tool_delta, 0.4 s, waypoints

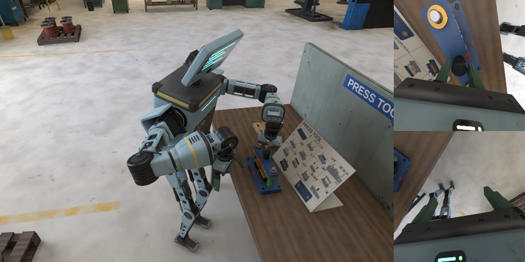R 105 773 711, 0 100 0, -46 1 -89, 110. L 377 917 1020, 1 100 0, -88 1 47, 38. Base. Camera 1087, 0 60 80, 100 0 0

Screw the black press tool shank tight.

R500500500 L500500500500499401500 B500500500
